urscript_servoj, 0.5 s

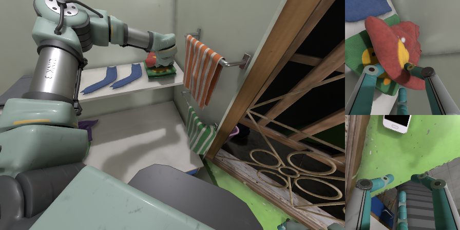R joints 69 84 -124 137 -156 68 69, 202 -377 887, 0 0 -100, -94 34 0, 44, tips 0 -30 146, 26 15 146, -26 15 147. L joints 120 34 -129 91 -146 78 82, 705 330 1255, 71 41 -57, 44 37 82, 21, tips 0 11 147, 19 -11 146, -19 -11 147. Torso joints 505. Base. Head 22 48. Camera 99 28 1538, 62 25 -74, 37 -93 0
servoj([1.2043, 1.4590, -2.1612, 2.3855, -2.7222, 1.1864, 1.2101]) # right
rq_move(176) # right
set_thumb([0.000, -0.030, 0.146]) # right
set_index([0.026, 0.015, 0.146]) # right
set_middle([-0.026, 0.015, 0.147]) # right
servoj([2.1024, 0.5852, -2.2596, 1.5929, -2.5472, 1.3661, 1.4373]) # left
rq_move(218) # left
set_thumb([0.000, 0.011, 0.147]) # left
set_index([0.019, -0.011, 0.146]) # left
set_middle([-0.019, -0.011, 0.147]) # left
set_torso([0.505])
set_base([0.000, 0.000, 0.0000])
set_head([0.3829, 0.8375])

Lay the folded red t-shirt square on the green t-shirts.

servoj([2.0761, 0.5679, -2.2929, 1.6838, -2.6773, 1.4299, 1.5581]) # left
rq_move(221) # left
set_thumb([0.000, 0.010, 0.147]) # left
set_index([0.018, -0.010, 0.146]) # left
set_head([0.3807, 0.8378])
